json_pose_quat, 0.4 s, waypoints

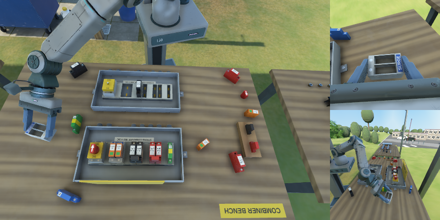R 565 -619 76, 67 -44 -60, -54 -84 0, 69. Base. Camera 862 -293 606, -42 18 -89, 31 95 5
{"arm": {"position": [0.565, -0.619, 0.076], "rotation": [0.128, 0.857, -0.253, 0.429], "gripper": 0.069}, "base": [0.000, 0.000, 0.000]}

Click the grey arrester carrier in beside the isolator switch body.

{"arm": {"position": [0.527, -0.512, 0.124], "rotation": [0.222, 0.779, -0.440, 0.389], "gripper": 0.059}}
